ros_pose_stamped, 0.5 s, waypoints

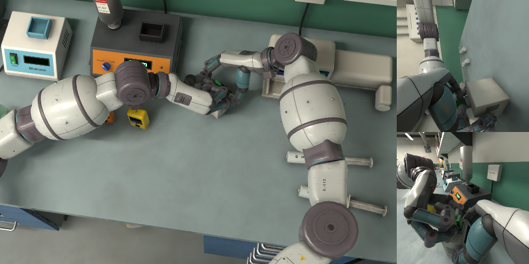R 853 -230 58, -47 33 -81, 58 82 0, 74, tips 22 10 153, 30 104 155, 6 105 154. L 849 -230 107, 71 -51 -49, 56 82 -4, 7, tips 23 -37 133, 27 -74 136, 9 -56 79. Camera 267 -279 1312, 34 7 -94, 15 -99 -2
right_pose: {position: {x: 0.8534, y: -0.2296, z: 0.0579}, orientation: {x: -0.288, y: -0.908, z: -0.092, w: 0.291}}
right_gripper: {position: 0.0741}
right_thumb: {thumb_x: 0.0215, thumb_y: 0.0102, thumb_z: 0.1534}
right_index: {index_x: 0.0300, index_y: 0.1045, index_z: 0.1551}
right_middle: {middle_x: 0.0058, middle_y: 0.1051, middle_z: 0.1544}
left_pose: {position: {x: 0.8490, y: -0.2299, z: 0.1070}, orientation: {x: 0.245, y: 0.828, z: -0.167, w: 0.477}}
left_gripper: {position: 0.0075}
left_thumb: {thumb_x: 0.0235, thumb_y: -0.0372, thumb_z: 0.1327}
left_index: {index_x: 0.0269, index_y: -0.0744, index_z: 0.1361}
left_middle: {middle_x: 0.0089, middle_y: -0.0558, middle_z: 0.0787}

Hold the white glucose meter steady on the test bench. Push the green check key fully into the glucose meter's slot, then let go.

right_pose: {position: {x: 0.8534, y: -0.2297, z: 0.0576}, orientation: {x: -0.288, y: -0.908, z: -0.092, w: 0.291}}
right_gripper: {position: 0.1014}
right_thumb: {thumb_x: 0.0215, thumb_y: -0.0037, thumb_z: 0.1534}
right_index: {index_x: 0.0300, index_y: 0.1196, index_z: 0.1551}
right_middle: {middle_x: 0.0058, middle_y: 0.1201, middle_z: 0.1544}
left_pose: {position: {x: 0.8492, y: -0.2302, z: 0.1072}, orientation: {x: 0.244, y: 0.828, z: -0.166, w: 0.477}}
left_gripper: {position: 0.0281}
left_thumb: {thumb_x: 0.0242, thumb_y: -0.0235, thumb_z: 0.1344}
left_index: {index_x: 0.0248, index_y: -0.0903, index_z: 0.1350}
left_middle: {middle_x: 0.0089, middle_y: -0.0553, middle_z: 0.0886}
